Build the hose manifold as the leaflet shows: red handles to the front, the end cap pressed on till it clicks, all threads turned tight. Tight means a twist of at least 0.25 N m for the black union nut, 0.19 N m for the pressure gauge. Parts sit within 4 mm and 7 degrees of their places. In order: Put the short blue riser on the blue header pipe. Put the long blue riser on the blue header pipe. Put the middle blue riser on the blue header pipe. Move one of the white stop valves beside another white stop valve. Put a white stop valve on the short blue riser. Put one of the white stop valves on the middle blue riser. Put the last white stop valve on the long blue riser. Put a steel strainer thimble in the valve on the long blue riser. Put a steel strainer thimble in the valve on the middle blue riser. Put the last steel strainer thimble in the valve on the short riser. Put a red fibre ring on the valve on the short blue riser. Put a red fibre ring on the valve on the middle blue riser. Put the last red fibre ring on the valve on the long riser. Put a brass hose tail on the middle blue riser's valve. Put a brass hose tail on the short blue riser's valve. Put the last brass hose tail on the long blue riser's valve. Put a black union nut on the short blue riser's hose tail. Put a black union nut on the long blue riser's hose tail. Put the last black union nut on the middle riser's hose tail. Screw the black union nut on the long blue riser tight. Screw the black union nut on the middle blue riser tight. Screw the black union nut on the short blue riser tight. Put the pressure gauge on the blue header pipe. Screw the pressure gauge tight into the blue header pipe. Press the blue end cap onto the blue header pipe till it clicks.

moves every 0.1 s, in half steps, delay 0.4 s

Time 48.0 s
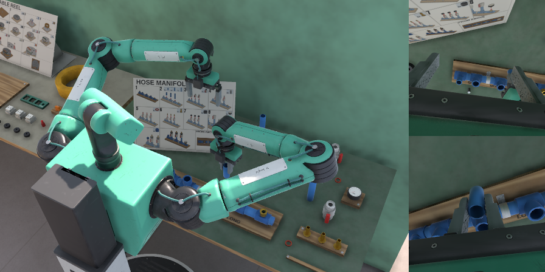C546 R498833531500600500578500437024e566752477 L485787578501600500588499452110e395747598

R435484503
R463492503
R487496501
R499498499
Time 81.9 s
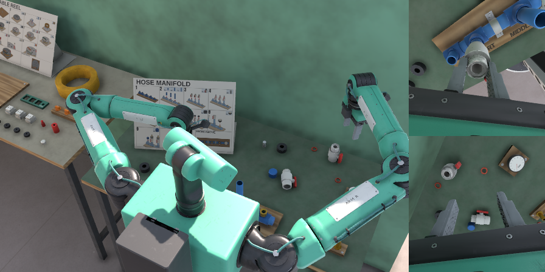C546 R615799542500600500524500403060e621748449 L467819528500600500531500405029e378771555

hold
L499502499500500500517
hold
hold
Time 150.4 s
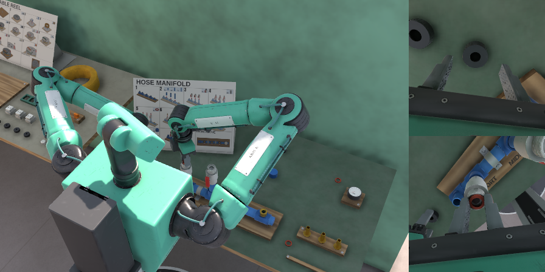C546 R468817527500600500541500409026e550734498 L423851557500600500600500502072e339766583

hold
R500496497
R500476497
R501458499
R501468499e501486487
Re500494494
L501498499
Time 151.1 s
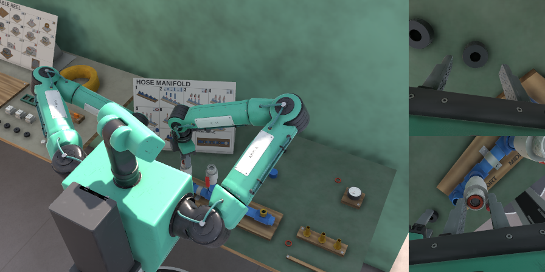C546 R468817527500600500541500409033e550733497 L423851557500600500600500502072e339766583

hold
R504500499500500500521
R525506511500504500500
R551512526500508500500
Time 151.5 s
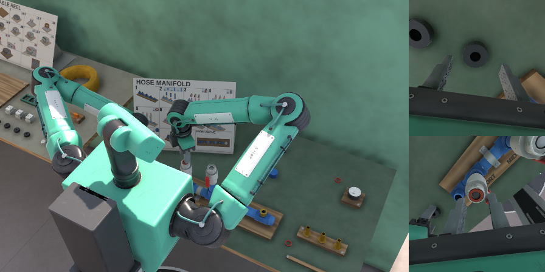C546 R468812527500600500541500409033e550731495 L423851557500600500600500502072e339766583

R572518538501512501500
R585522546501514501500e545528472
R589524547500514500500e540526472
R590524548501514499500
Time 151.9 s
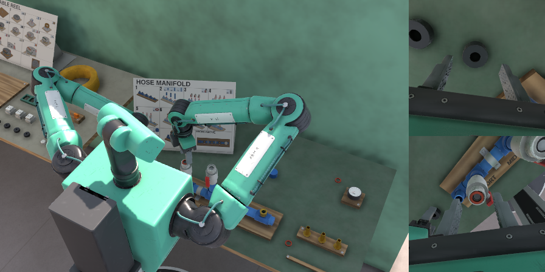C546 R471813530500600500539500408054e554734493 L423851557500600500600500502072e340766583

R590524548501514499500
R592522550501516499500
R589524550500516500500
R590524551501514499500e518524490
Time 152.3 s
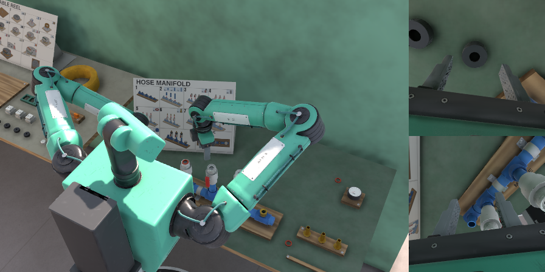C546 R489818540499600500529500404054e563740487 L423851557500600500600500502072e339766583

R592524550501514499500e514524494
R592522547501514499500e513524496
R593524537501514499500
R597524527501516499500
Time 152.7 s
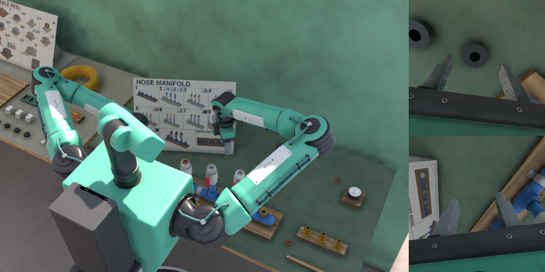C546 R509823551499600500518500402054e569746483 L423851557500600500600500502072e339766583

R600526516501516499500
R602526503501514499500
R599524489500514500500 L500498497
R600524476500514500500e524518462
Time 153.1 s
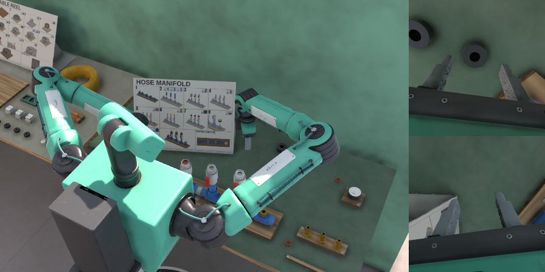C546 R529829561500600500507500400054e573752481 L423851557500600500600500502072e340766583

R598524468501514499500e523514458
R598522462501514499500e524518453
R595522459500514500500e521520459
R596522461500516500500
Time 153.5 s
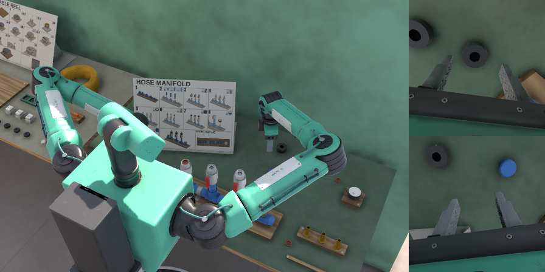C546 R551835561499600499496499400054e578757473 L423851557500600500600500502072e340765583

R595524459501516499500
R595524459500514497500
R595524459499514499500
R595524459500514500500
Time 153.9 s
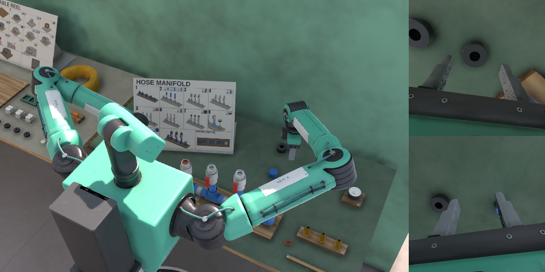C546 R573841553499600500485500401054e583761462 L423851556500600500600500502072e339766583

R589528462501514499500e507516482
R581530468501514499500
R562532475499512499500
R542532480499508499500
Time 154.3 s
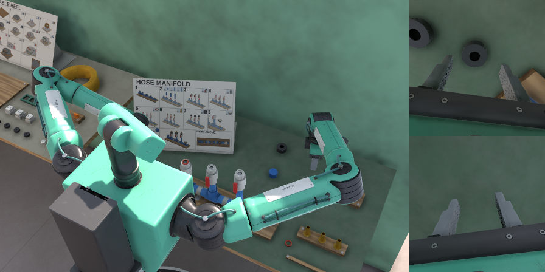C546 R594846544500600500474500403054e587766454 L423851557500600500600500502072e339766583

R521518490
hold
hold
hold
